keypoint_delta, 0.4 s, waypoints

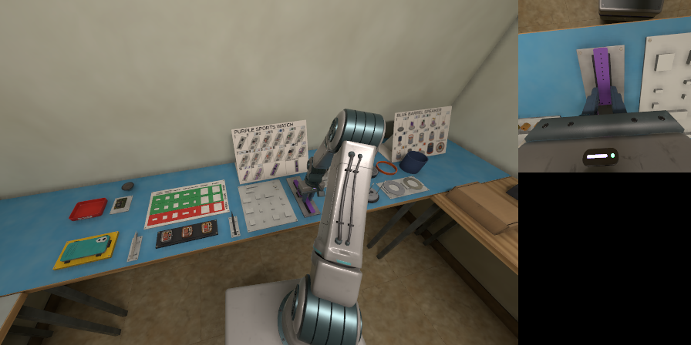R 239 736 569, -1 100 0, -97 -1 -24, 21. Base. Camera 771, 0 70 72, 100 0 0

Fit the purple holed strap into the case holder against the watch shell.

R501506499496500499505500501 B500500500
